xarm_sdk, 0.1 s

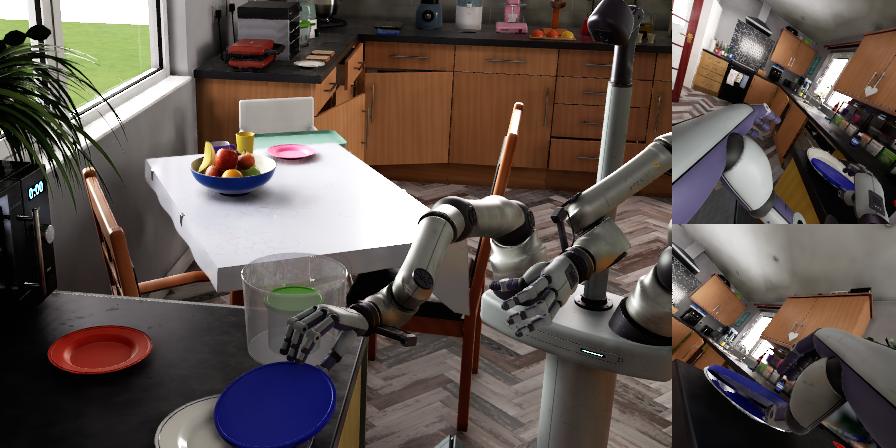R 887 -116 78, 84 -6 -55, 54 -4 84, 45, tips 16 21 137, 25 82 138, 6 82 138, -15 83 134. L 649 105 183, 61 -68 -41, -78 -61 -15, 106, tips 17 32 124, 31 -134 125, 6 -135 125, -20 -134 121. Camera 1935 789 846, -73 -59 -35, -63 77 1
right.set_servo_cartesian([886.7, -116.3, 78.3, 123.1, 0.0, 86.1])
right.set_gripper_position(359)
right.move_thumb(16.4, 21.1, 136.7)
right.move_index(25.3, 82.1, 137.8)
right.move_middle(5.5, 82.3, 137.8)
right.move_ring(-14.6, 82.9, 133.9)
left.set_servo_cartesian([648.7, 105.3, 183.0, -159.8, -64.1, -70.1])
left.set_gripper_position(850)
left.move_thumb(16.8, 31.9, 124.0)
left.move_index(30.5, -133.6, 124.9)
left.move_middle(5.5, -134.8, 125.0)
left.move_ring(-19.6, -134.5, 121.2)

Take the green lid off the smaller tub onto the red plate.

right.set_servo_cartesian([873.7, -109.7, 93.2, 123.2, 0.0, 86.1])
right.set_gripper_position(360)
right.move_thumb(16.6, 21.0, 136.8)
right.move_index(25.6, 82.2, 137.8)
right.move_middle(5.5, 82.4, 137.7)
right.move_ring(-15.0, 83.1, 133.9)
left.set_servo_cartesian([648.5, 105.2, 183.1, -159.8, -64.1, -70.1])
left.move_thumb(16.7, 32.4, 123.5)
left.move_index(30.1, -133.2, 124.4)
left.move_middle(5.5, -135.2, 124.8)
left.move_ring(-19.2, -134.5, 121.2)
